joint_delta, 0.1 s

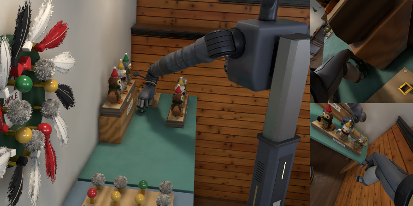R joints 64 74 -76 126 72 -49 10, 441 -219 207, 0 0 -100, 71 71 0, 14, tips 14 26 125, 15 68 125, 6 43 74, -10 41 66, -21 39 59. L joints 61 10 -80 31 53 -101 153, 579 263 6, 0 0 -100, 62 -78 0, 23, tips 16 -28 124, 23 -66 125, 6 -66 125, -10 -40 63, -21 -40 57. Torso joints 785. Base. Camera -1001 1186 775, 79 -50 -37, -52 -86 5

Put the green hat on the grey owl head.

R500500500500500500500501t500501500i500500500m500500499r500500500l500500499 L504519500556498477509484t500490498i500505499m500504499r500500498l501499498 B500500500
